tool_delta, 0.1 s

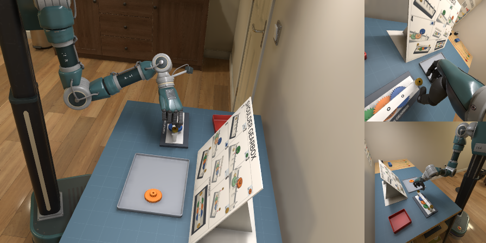R 15 702 1007, -1 100 0, 39 1 -92, 20, tips 17 22 106, 17 71 108, 6 43 74, -10 40 66, -21 39 60. Base. Camera 801, 4 57 82, 100 -7 0

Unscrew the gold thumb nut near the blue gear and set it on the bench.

R500500518500500500501t500500500i500500500m500500499r500500499l500500499 B500500500
